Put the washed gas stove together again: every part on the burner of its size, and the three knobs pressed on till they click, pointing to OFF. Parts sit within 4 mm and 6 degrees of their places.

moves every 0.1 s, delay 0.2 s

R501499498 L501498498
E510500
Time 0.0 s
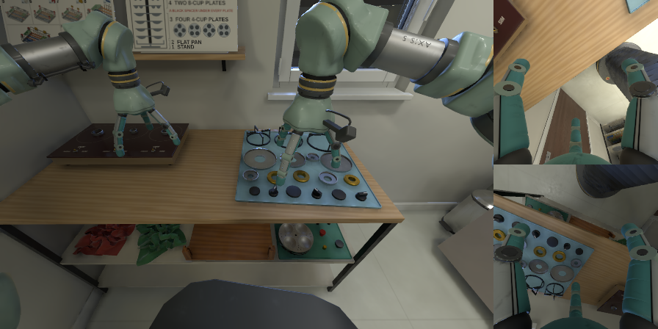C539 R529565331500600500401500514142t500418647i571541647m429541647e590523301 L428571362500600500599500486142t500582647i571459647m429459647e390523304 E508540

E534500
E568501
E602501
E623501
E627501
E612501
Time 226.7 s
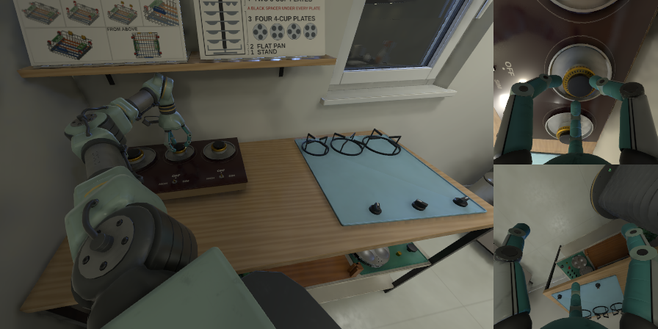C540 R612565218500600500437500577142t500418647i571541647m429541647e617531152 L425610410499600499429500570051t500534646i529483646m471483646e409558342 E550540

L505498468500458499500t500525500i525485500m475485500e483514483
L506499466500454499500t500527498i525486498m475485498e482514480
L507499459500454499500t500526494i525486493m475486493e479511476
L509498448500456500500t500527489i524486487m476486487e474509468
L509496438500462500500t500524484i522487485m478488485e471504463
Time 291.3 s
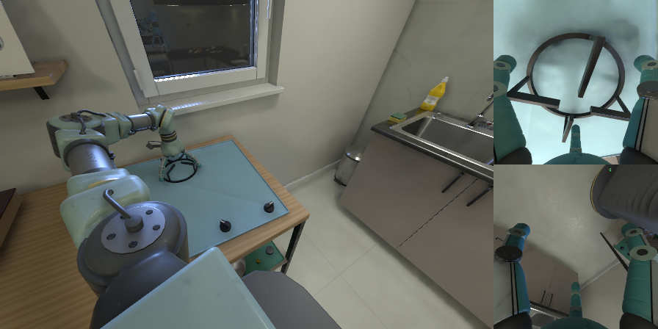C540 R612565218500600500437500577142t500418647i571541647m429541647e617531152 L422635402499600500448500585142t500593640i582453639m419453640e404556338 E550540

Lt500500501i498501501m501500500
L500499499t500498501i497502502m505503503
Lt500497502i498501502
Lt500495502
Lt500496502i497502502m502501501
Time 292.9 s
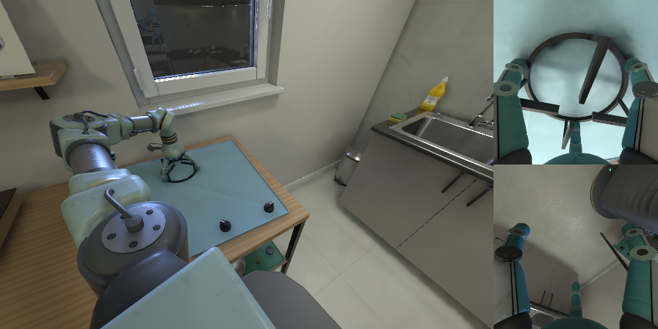C540 R612565218500600500437500577142t500418647i571541647m429541647e617531153 L422637403500600500447500585142t500584645i573458645m427458645e404556338 E550540

L499496499
L500491498
L502481495
L505469490500499500500
L511455480500493500500e484495483
L516444469500486500500
L521437461500477499500
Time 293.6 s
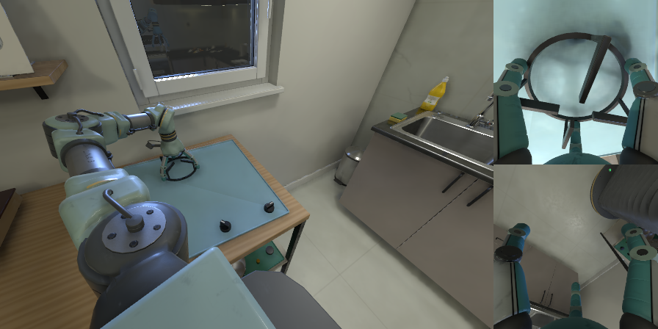C540 R612565218500600500437500577142t500418647i571541647m429541647e617531152 L423632401499600500447500585142t500584645i572458645m427458645e403555336 E550540

L523436457500471499500
L522441459500472500500
L519450464500476500500
L514464473i465522507
L509476482
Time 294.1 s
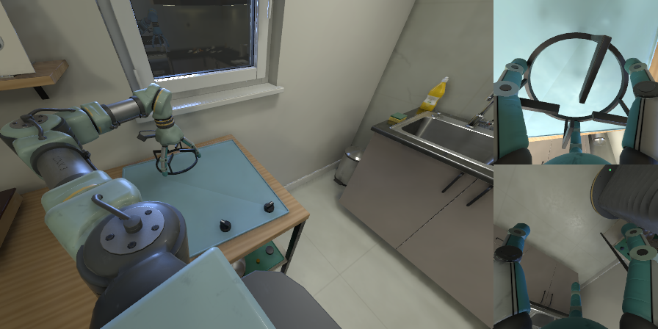C540 R612565218500600500437500577142t500418647i571541647m429541647e617531152 L431610388500600500425500566142t500584645i572458645m427458645e395552328 E550540

L505487490499497500500
hold
hold
hold
hold
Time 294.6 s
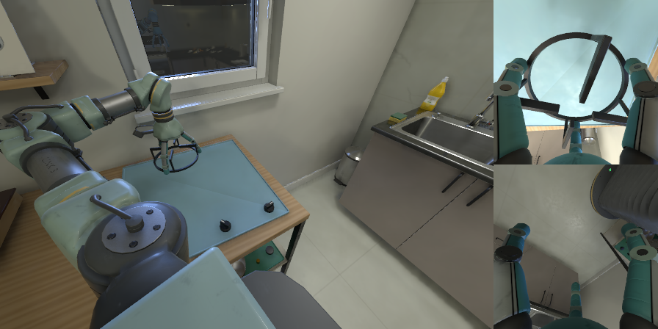C540 R612565218500600500437500577142t500418647i571541647m429541647e617531152 L434603382499600500419500558142t500585645i573458645m427458645e393549325 E550540

B496501502
B486503508
B471506518
B456509527
B444511533
B438512536
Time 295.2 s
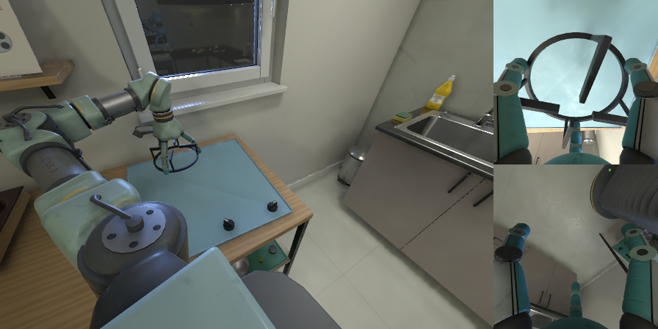C540 R611566217499600499437500577142t500418647i571541647m429541647e614531151 L433603382499600499419500558142t500585645i573458645m427458645e390549323 E550540

B437512537
Lm535520507 B443511535
B453509529
B467507521
B482504511
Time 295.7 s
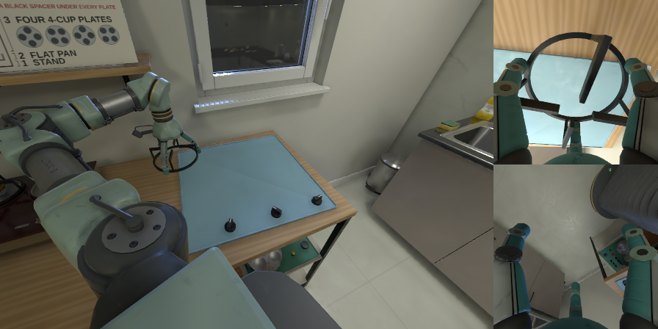C539 R612564218500600500437500577142t500418647i571541647m429541647e619531153 L434603382500600499419501558142t500585645i573459645m427458645e395549326 E551540

B490504506
B485507510
B472515519
B458521528
B448527533
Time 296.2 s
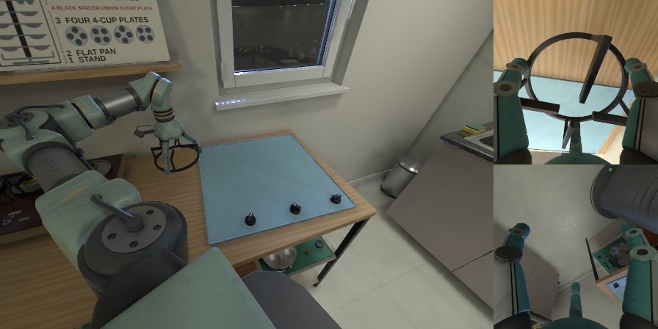C540 R612566218499600500437500577142t500418647i571541647m429541647e615531152 L434603382499600499419500558142t500585645i573459645m427458645e392549325 E550540

B442529537
B442529537
B448525534
B458520527
B472514519
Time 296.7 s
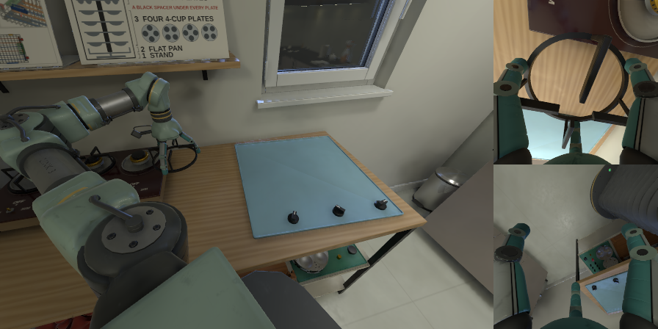C540 R612564217501600500437500577142t500418647i571541647m429541647e619531152 L434603382500600499419501558142t500585645i573459645m427458645e395549324 E550540

B486507510
Li464521507m534521507
hold
hold
hold
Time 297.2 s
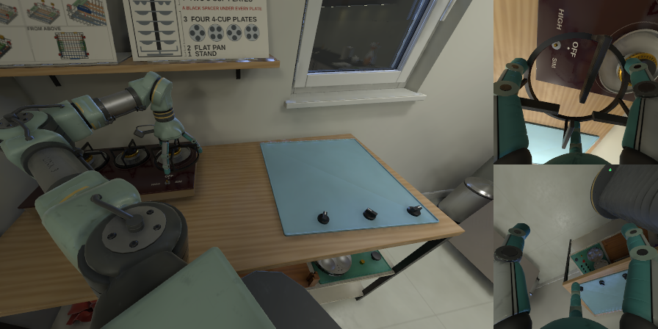C539 R613565218500600500437500577142t500418647i571541647m429541647e619531152 L435603382500600500419500558142t500585645i573459645m427458645e395549326 E551540

hold
hold
hold
hold
hold
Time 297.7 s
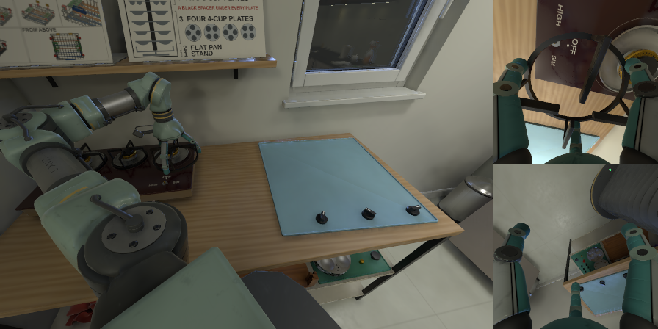C540 R612565218500600500437500577142t500418647i571541647m429541647e617531152 L434603382500600499419500558142t500585645i572458645m427458645e393549325 E550540

hold
hold
hold
hold
L495499503
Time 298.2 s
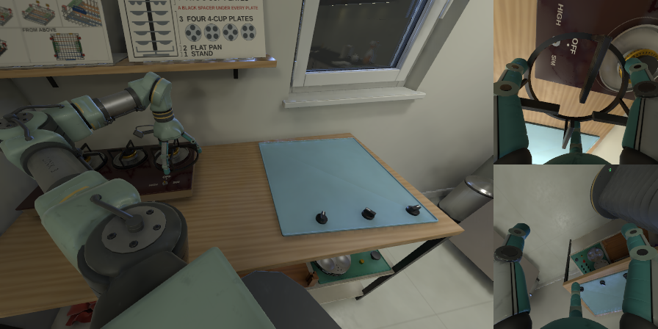C540 R612565218500600500437500577142t500418647i571541647m429541647e617531152 L434603382499600499419500558142t500585645i572458645m427458645e393549325 E550540

L491501508
L483504514i465522506m534520507
L476507518
L473509520
L472509521
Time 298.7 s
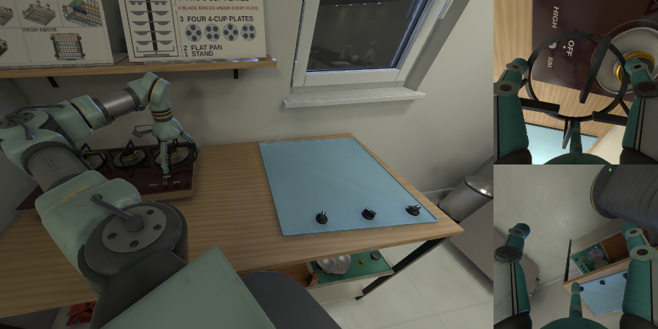C540 R612565218500600500437500577142t500418647i571541647m429541647e617531152 L432604384500600499419500558142t500585645i572458645m427458645e394549326 E550540

L475508521
L479505522501500500500
L482503524
L485502526
L487505528501499500500
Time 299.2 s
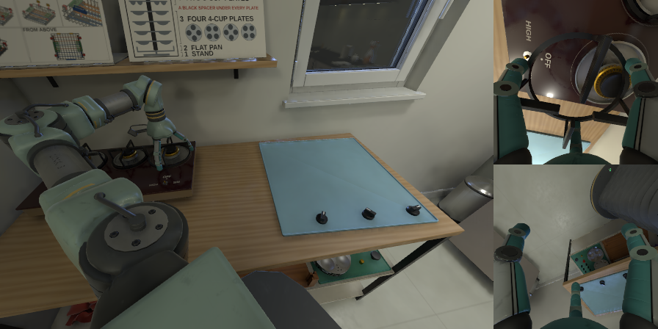C540 R612565218500600500437500577142t500418647i571541647m429541647e617531152 L422608393500600499419501558142t500585645i572459645m427459645e395549328 E550540

L489508529
L492511526
L494512522
L496509515
L498505509
